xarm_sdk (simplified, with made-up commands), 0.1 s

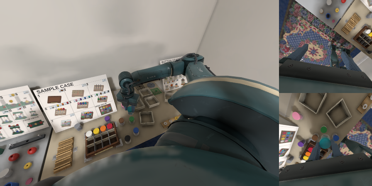R 368 -256 960, 0 -1 -100, -91 -42 1, 34. L 373 338 1128, 0 0 -100, 0 -100 0, 110. Base. Head -45 43. Camera 88 -59 1405, 52 -52 -68, -71 -71 0
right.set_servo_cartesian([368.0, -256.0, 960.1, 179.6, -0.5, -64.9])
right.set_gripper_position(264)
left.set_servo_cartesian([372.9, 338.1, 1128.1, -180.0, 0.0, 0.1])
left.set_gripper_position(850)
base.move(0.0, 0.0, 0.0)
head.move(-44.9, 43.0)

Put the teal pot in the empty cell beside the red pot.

right.set_servo_cartesian([371.5, -239.0, 953.6, 179.6, -0.6, -64.9])
right.set_gripper_position(0)
left.set_servo_cartesian([372.9, 338.2, 1128.1, -180.0, 0.0, 0.1])
